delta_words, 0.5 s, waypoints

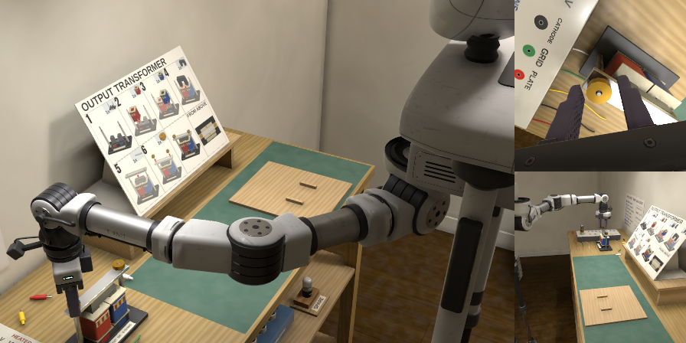R -351 870 938, 0 100 -1, -32 1 95, 38. Base. Camera 1016, 0 52 85, 100 0 0

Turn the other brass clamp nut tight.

R right 18 up 75 near 10 tipaway 0 open 22 B500500500
